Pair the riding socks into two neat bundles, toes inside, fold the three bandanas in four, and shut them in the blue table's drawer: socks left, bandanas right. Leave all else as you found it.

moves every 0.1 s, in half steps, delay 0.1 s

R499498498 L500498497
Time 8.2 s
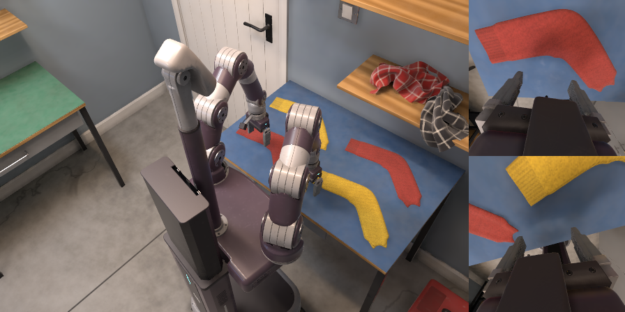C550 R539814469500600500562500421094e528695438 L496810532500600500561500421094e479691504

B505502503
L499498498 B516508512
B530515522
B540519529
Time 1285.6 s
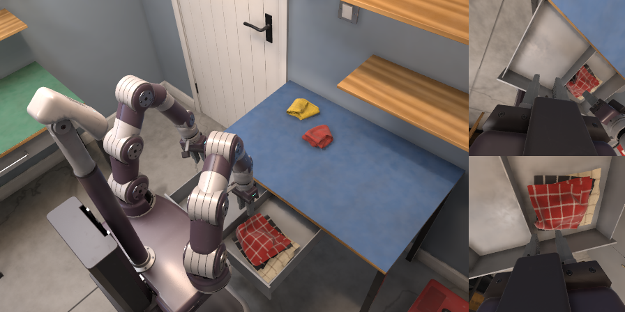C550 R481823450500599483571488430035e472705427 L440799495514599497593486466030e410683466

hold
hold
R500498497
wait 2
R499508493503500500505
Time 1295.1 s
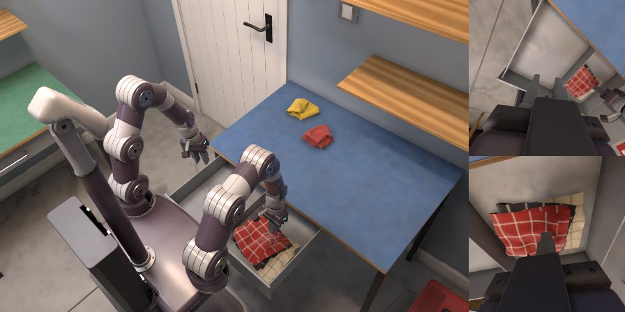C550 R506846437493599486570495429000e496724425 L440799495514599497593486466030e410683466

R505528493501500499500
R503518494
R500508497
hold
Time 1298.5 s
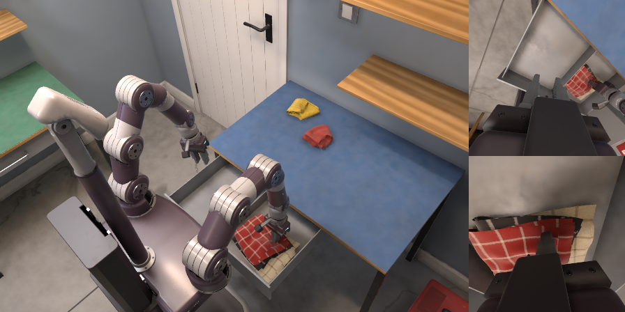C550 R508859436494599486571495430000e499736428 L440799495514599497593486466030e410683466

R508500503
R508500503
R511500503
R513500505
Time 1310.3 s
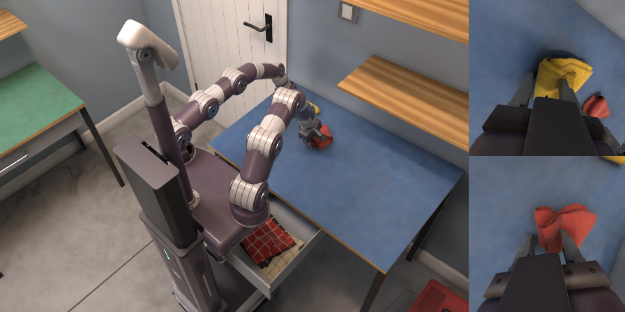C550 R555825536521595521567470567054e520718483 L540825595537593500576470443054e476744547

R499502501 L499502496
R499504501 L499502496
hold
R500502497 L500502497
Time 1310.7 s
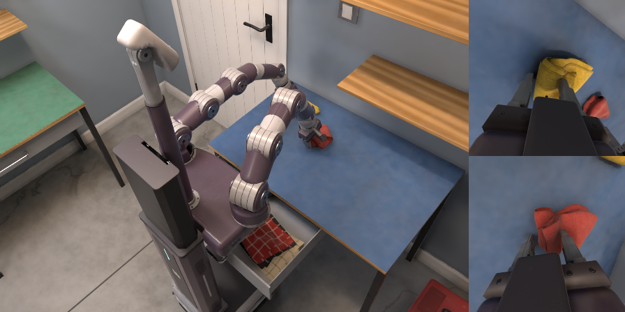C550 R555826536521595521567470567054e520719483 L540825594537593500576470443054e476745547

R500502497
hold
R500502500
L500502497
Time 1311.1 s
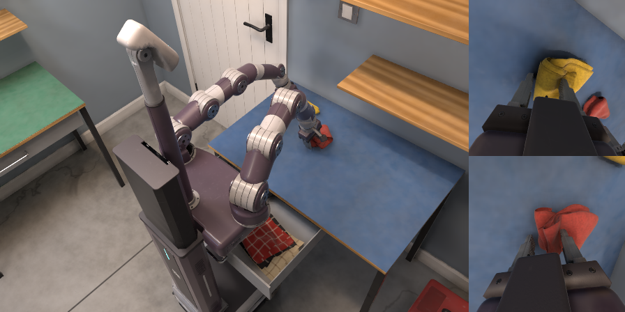C550 R555827536521595521567470567054e521720483 L541826594537593500576470443054e476745547

hold
R500502500 L500504497
hold
hold
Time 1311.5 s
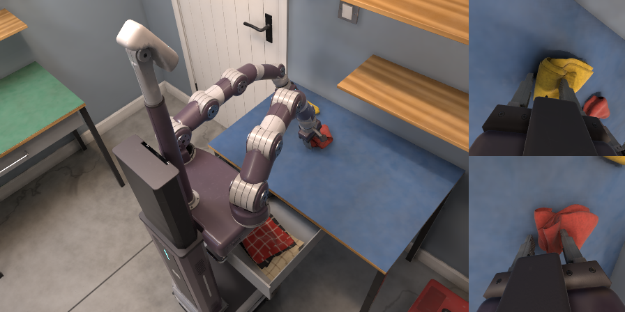C550 R555827536521595521567470568054e521720483 L541826594537593501576470442054e476745547

hold
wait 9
R501504499501500499496
R503502500503500497500
R504502502504502496495
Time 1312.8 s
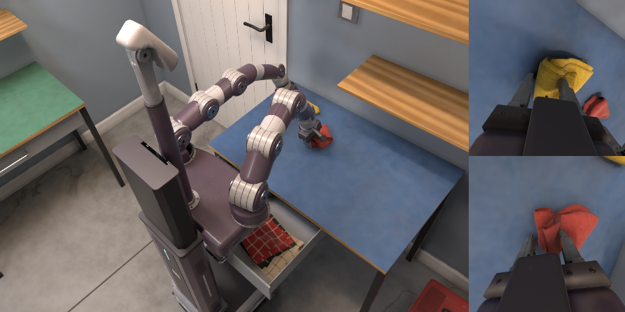C550 R555827537522595522567469567051e521720483 L541826594537593501576470442054e476746547

R506502503504502496500
R503502503504500496495
R504502504506500495500
R504502502506500495496
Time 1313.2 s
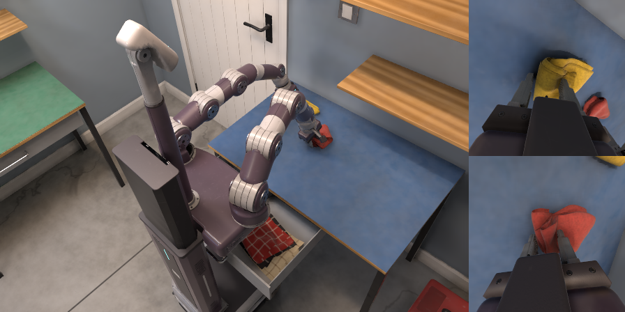C550 R556827537525594524567465566042e520720483 L541826594537593500576470442054e476746547

R506502503506500495500
R506502503506500492495
R506502503506500492500
R506500503507500493495
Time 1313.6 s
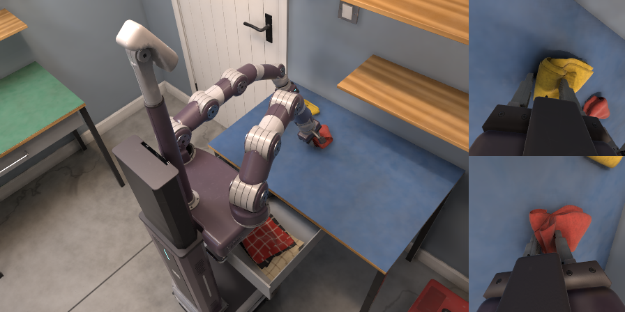C550 R556827538530591529565459564034e519721482 L541826594537593501576470442054e476746547

R507502505509500492500
R506500503510500491495
R506500503510500488500
R506500503512500486495
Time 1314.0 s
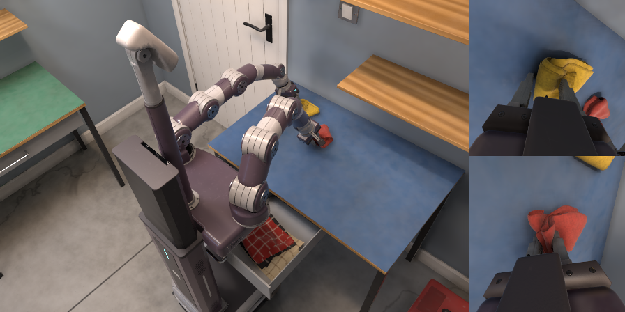C550 R557827539536587535561450561025e516725477 L541826594537593500576470442054e476746547

R506500503515500486500
R504498502512500489495
R504498502
R503500503501500499491
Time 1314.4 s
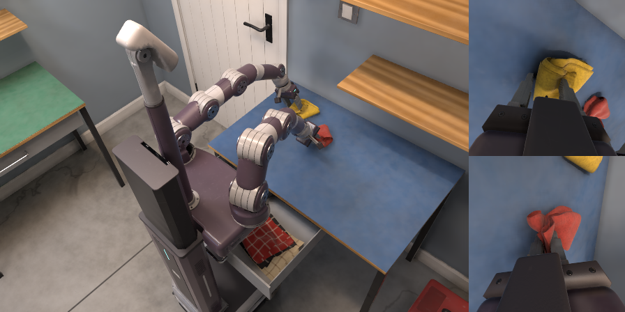C550 R558826540541581542557441557018e512731471 L541826594537593500576470442054e476746547

hold
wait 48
R501500499501500499485
hold
R501502499
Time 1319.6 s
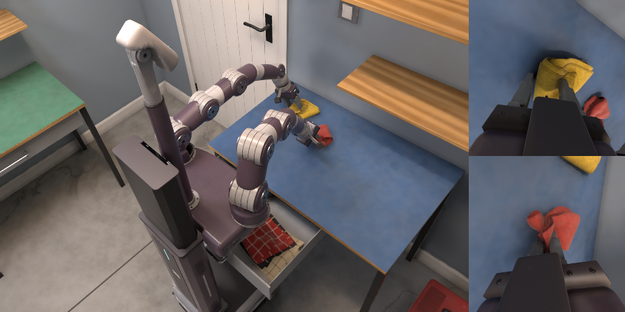C550 R558826540542580542557441557014e512731471 L541826594537593500576470443054e476746547

hold
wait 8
L500502497499500499496
L502502496
R501502499 L502502496499500496496
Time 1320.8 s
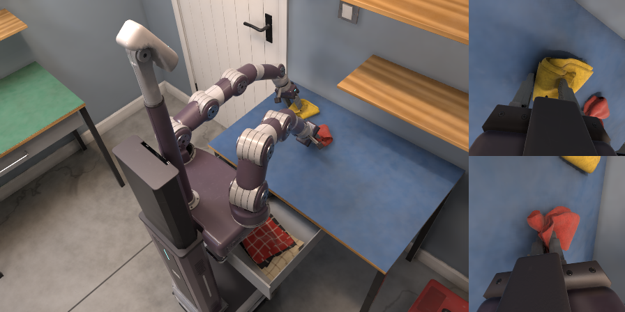C550 R558826540542580542557441557014e512731471 L541826594537593500576469443050e476746547

L503502494497500494500
L503502494496500496493
L503504494496500496500
L503504494496500496497
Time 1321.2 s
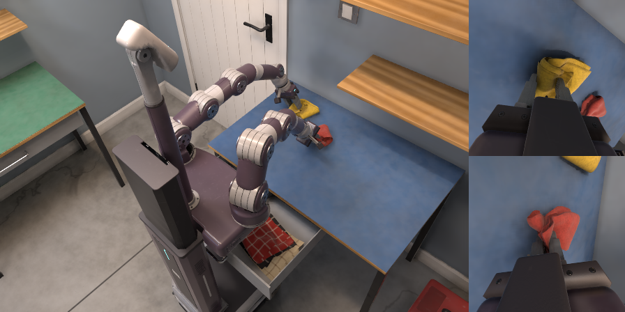C550 R558826540542580542557441557014e512731471 L542826594541591498575465443039e475746548

L503502494496500496500
L503502494495500494494
L503504494495500491500
L503504494495500491496
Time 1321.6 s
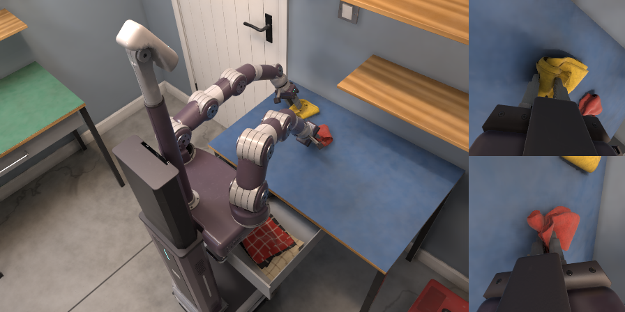C550 R558826540542580542557441557014e512731471 L542825593544590495573461445031e475746549

L503502494493500493500
L503502494492500491495
L506502495492500488500
L506502495491500487494
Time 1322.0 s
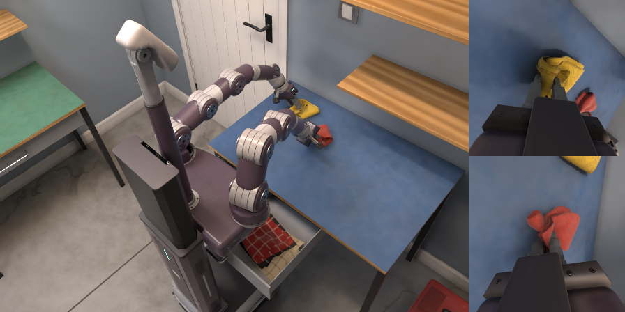C550 R558826540542580542557441557014e512731471 L543825593551585490570452447024e473748550

L505502493489502485500
L505502493488502487494
L505500493492500491500
L505500493497500497492
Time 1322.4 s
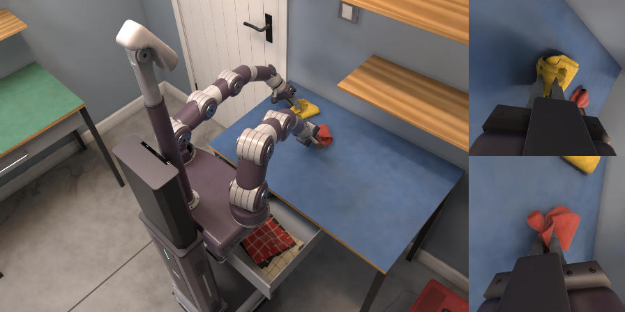C550 R558826540542580542557441557014e512731471 L544825592559579484565441451017e471751552

R501502499
L503506494500500500493
L502504496500500500493
L500504497500500500494
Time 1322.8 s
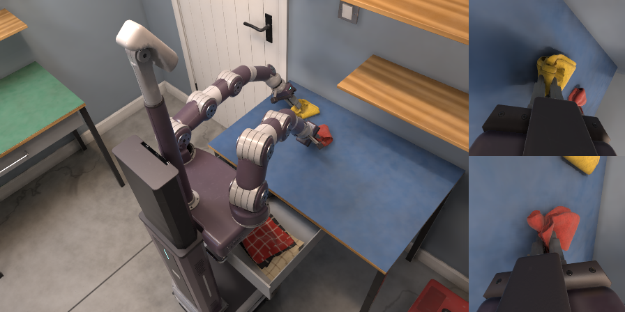C550 R558826540542580542557441557014e512732471 L544824592560578483564441451012e471750552

hold
hold
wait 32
R501498499 L502498496
R501492499 L502494496
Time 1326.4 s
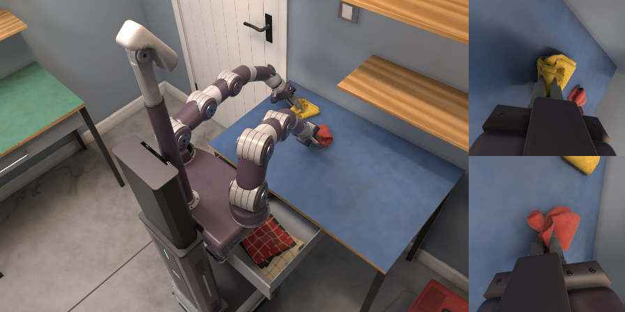C550 R558826540542580542557441557014e512731471 L544824592560578483564441451012e471750552

R501486499 L500488497
R501480499 L500482497
R500476500 L499478496
R499476499 L497476494
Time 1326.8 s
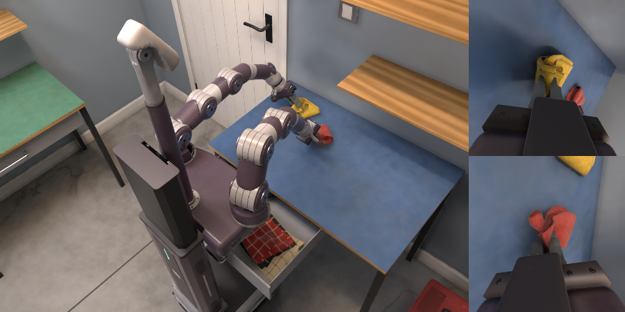C550 R559823540542581542557441557014e512728471 L544821592560579483564441451012e471746552

R499476499 L496476493
R500476500 L495476491
R500478500 L495476491
R499480499 L493478490
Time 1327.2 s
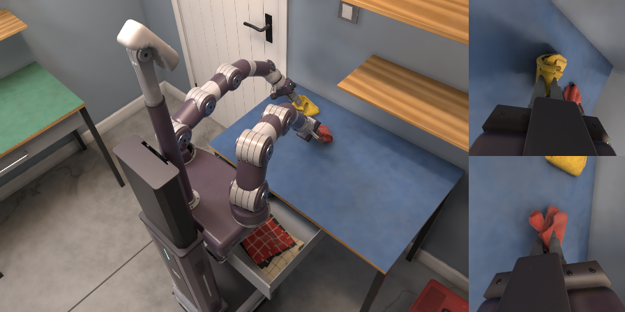C550 R559818540542581542557441557014e512724470 L544816590560579484564441451012e470740551

R499480499 L493480490
R500482497 L493482490
R501486499 L495486491
R500490500 L496490493
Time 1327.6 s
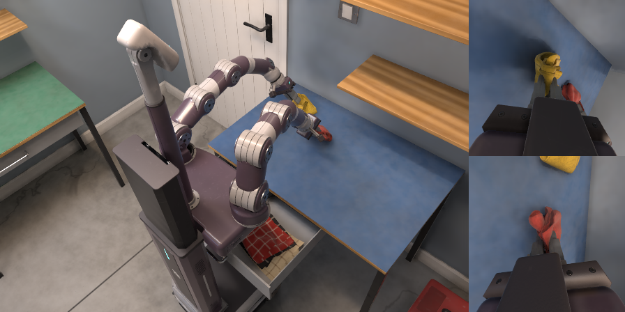C550 R559815540542581542557441557014e511721470 L542813589560579483564441451012e470735550

hold
hold
hold
hold
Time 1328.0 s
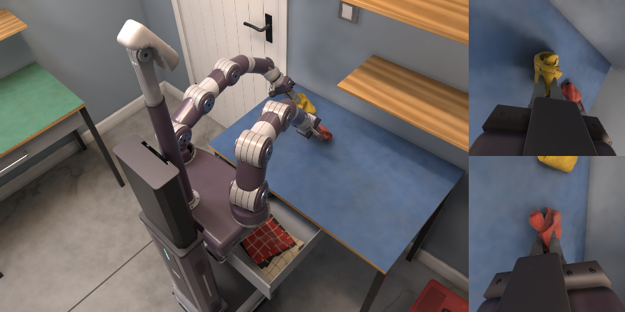C550 R559814540542581542557441557014e511720470 L542813588560579483564441451012e470735550

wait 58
R500486497499500499500 L500488494500496500500
R499474496497500500500 L499476490500490503500
R496462493497500503500 L498464486500486506500
R495458488496500504500 L498458486500482506500
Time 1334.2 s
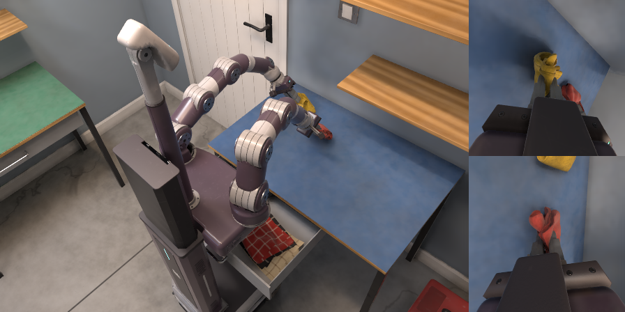C550 R558811540541582541558442558014e511715470 L542810587559579486568442454012e470729547

R495460488494500505500 L496460490500482506500
R496466490494500505500 L493468490500482506500
R496470490496500504500 L493476493498478507500
R498474489497500503500 L492480494495476507500
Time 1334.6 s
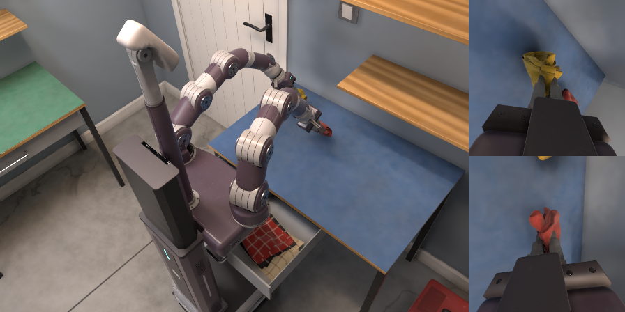C550 R558803538538585537560447560014e512706470 L542802585557582495576445465012e469719543

R498478489 L489482497497476506500
R496480487497500503500 L487482498497476506500
R496480487 L487484498497476506500
R498484486497500503500 L489486500497474506500
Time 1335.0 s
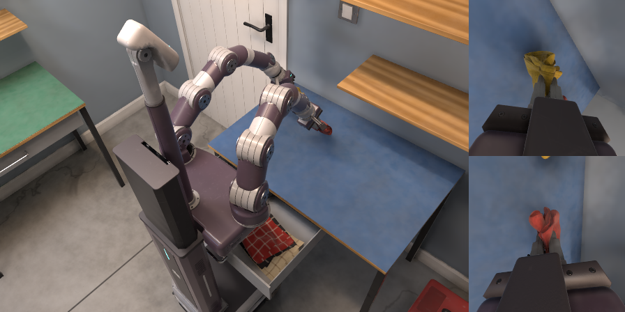C550 R557798535536586536561449561014e512701469 L539799585554584503583448480012e468713539

R498484486497500503500 L487488501497474506500
R498486486497500503500 L484490501495476507500
R498486486497500503500 L484490501495476507500
R498486486 L484492501497474506500
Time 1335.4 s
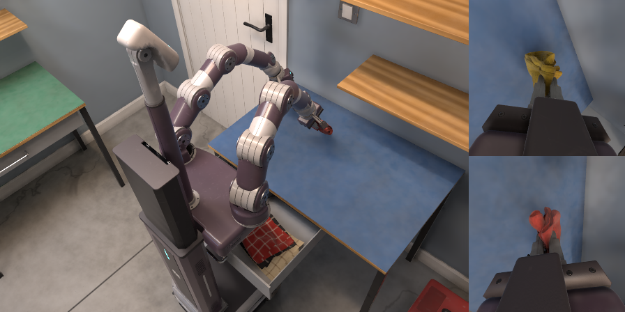C550 R557796533535587534562452562014e512698467 L537797586549587510587451498012e467710537

R498486486497500503500 L484494501497474506500
R498486486 L486496499496476504500
R498488486497500503500 L487498501496474504500
R499488487 L486498502496474504500
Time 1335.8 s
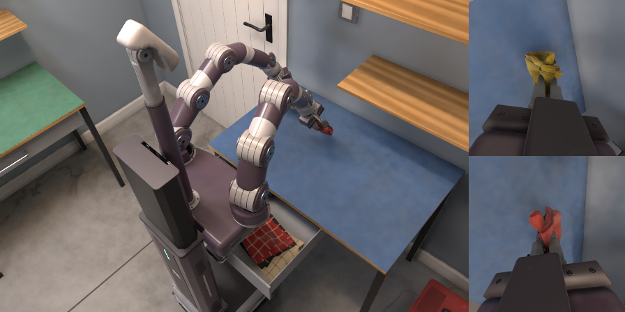C550 R557793530533589532562454563014e511696465 L534796586544589516588454515012e467707535

R501488486499500501500 L486496502494474503500
R501488486499500501500 L484496501496474501500
R499488487497500503500 L484498501496474501500
R499486487 L484498501494476503500
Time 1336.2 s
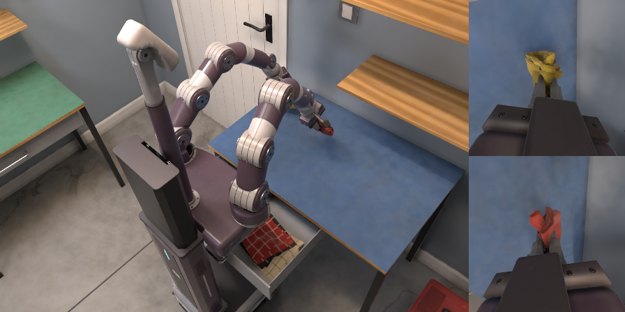C550 R557791527532590531563456563014e511694463 L531796587539590521584456533012e467706534

R499488487499500501500 L484498501494476503500
R501490486499500501500 L486498502496474501500
R501490486497500503500 L486498502496474501500
R501490486 L484498501494474503500
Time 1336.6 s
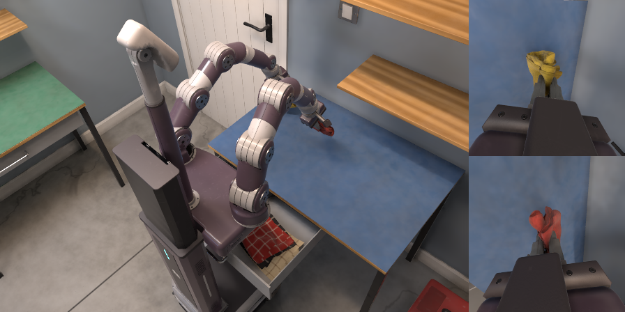C550 R557789525531590530564457564014e511692461 L528796588533591524576459550012e467705533

R499492487499500501500 L486498502494476503500
R500492489499500501500 L486498502496480501500
R500494492 L489500502499484501500
R499496493 L493498501499488501500
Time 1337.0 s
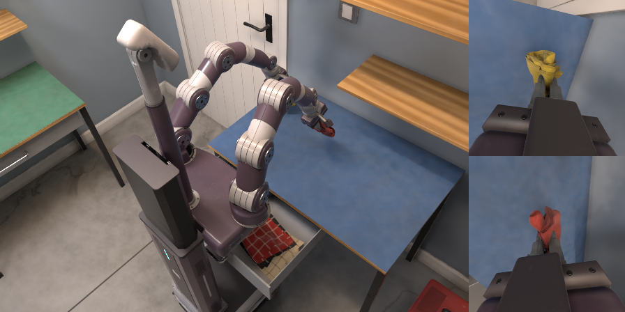C550 R558787522530591529564459564014e511691460 L525796588528592526568462563012e467705533

L496498498
hold
L499498499500498500500
hold
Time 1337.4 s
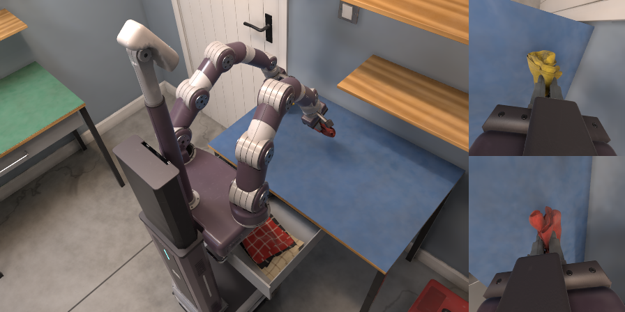C550 R558787522530591528564459565014e511691459 L524796588527593527566462565012e467705533

hold
hold
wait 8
B496500500
B489500500
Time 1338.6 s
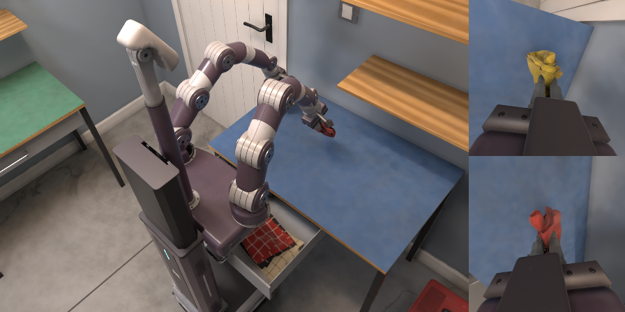C550 R557787522530591528564459565014e510691459 L524796588526593527566463565012e467705532

B480499500
B471499500
B462499500
R497496497 B455499500
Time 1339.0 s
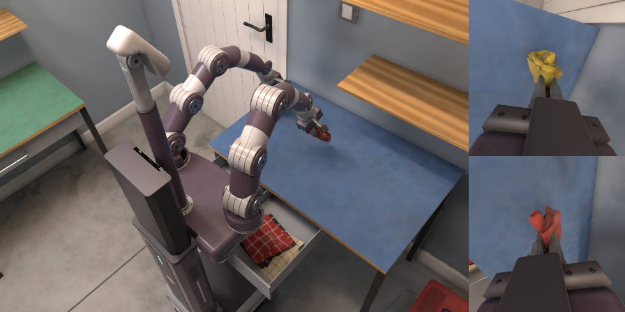C550 R551787515530591528564459565014e505690453 L518796581526593527566462565012e461704526

B449499500
B443499500
B438498500
B434498500
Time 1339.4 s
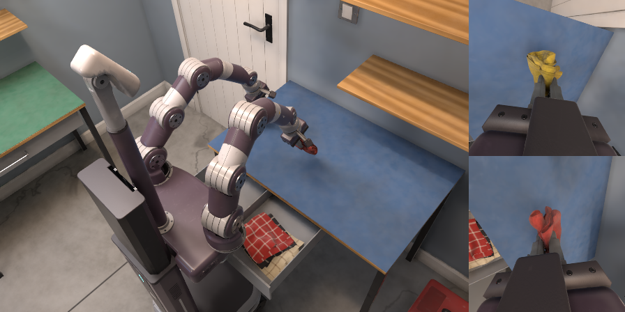C550 R532787495530591528564459565014e485690433 L499796562526593527566462565012e441704506

B432498499
B431498499
B430498500
B432499500
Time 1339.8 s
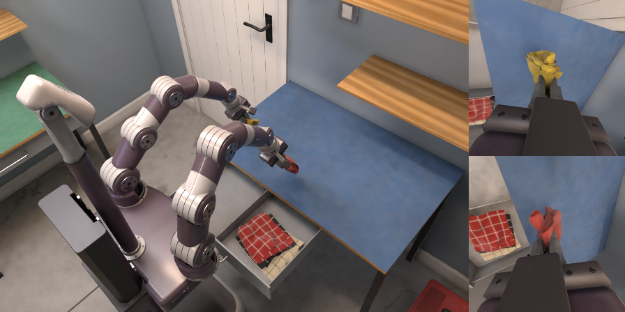C550 R511787473530591528564459564014e464691411 L478796540527593527566462565012e421705484

B434499500
B437498500
B441498500
B447499500
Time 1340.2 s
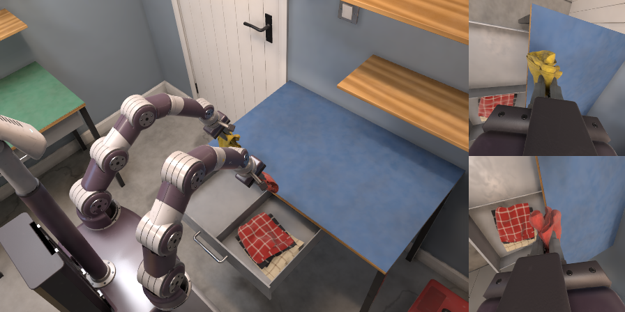C550 R492787453530591528564459564014e445691391 L459796520527593527566462565012e402705464

B453499500
B460499500
B468499500
B477499500
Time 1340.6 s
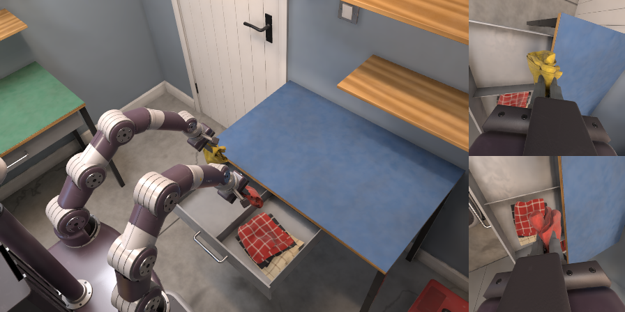C550 R479787441530591529564459564014e433691379 L446796507527593527566462565012e389705452

B486500500
B494500500
R501500501499500501500
R500500500
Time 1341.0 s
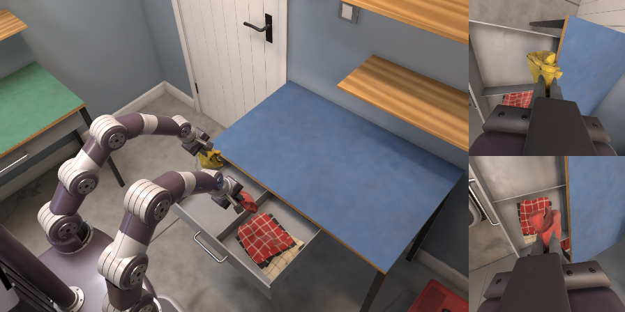C550 R477787438530591528564459565014e430691376 L444796505527593527566462565012e387705449

hold
hold
hold
hold
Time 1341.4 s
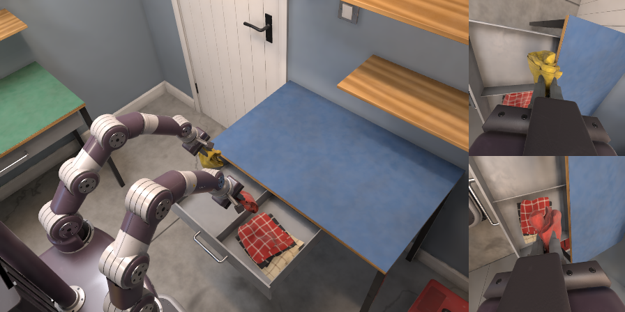C550 R477787438529591528565459565014e430691376 L444796505527593527566462565012e386705449

hold
hold
hold
hold
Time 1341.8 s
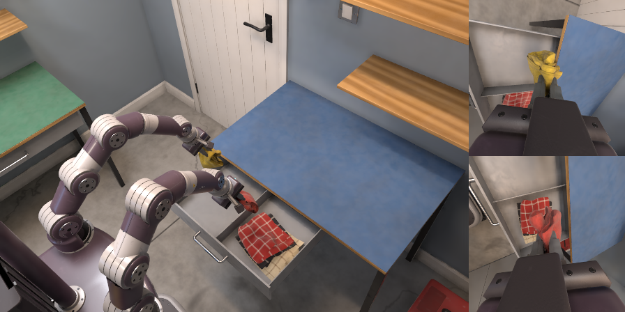C550 R477787438529591528565459565014e430691376 L444796505527593527566462565012e387705449

hold
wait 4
R499506499e501510501 L499506499e501510501
R499520499e501524501 L499520499e501526501
R499536499e501538501 L499536499e501540501
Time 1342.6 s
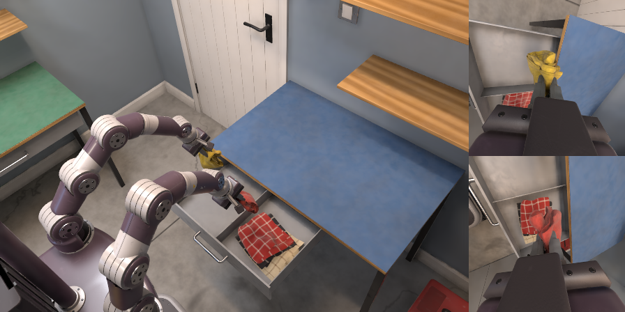C550 R477789438529591528565459565014e431693376 L444798505527593527566462565012e387707449

R499548499e503546503 L499548499e503548503
R499550499e504548504 L499550499e503548503
R497546497e503544503 L499544499e503546503
R497538497e501542501 L497538497e500542500
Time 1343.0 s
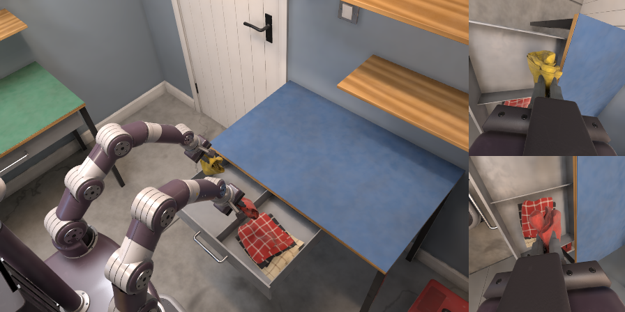C550 R477800438529591528565459564014e431703376 L444809505527593527566462565012e387717449

R499538499e501542501 L497538497e500544500
R499540499e501544501 L499540499e501546501
R499540499e501544501 L500540500e501544501
R499532499e499540499 L499532499e500540500
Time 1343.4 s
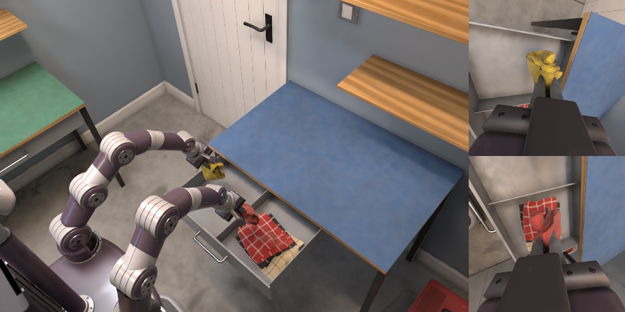C550 R477809438529591528565459565014e431712376 L444818505527593527566462565012e387726449

R499520499e499530496 L499520499e497530497
hold
hold
hold
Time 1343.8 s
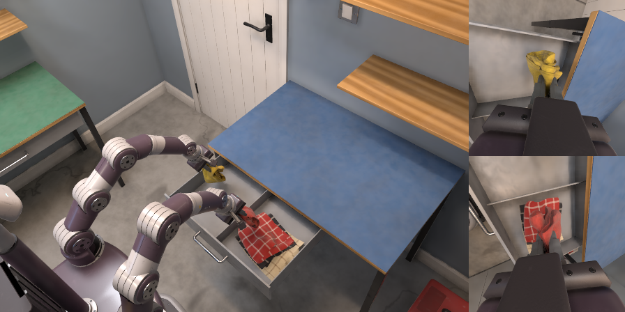C550 R477812438529591528565459565014e430716376 L444821505527593527566462565012e386730449

hold
L499498499
hold
hold
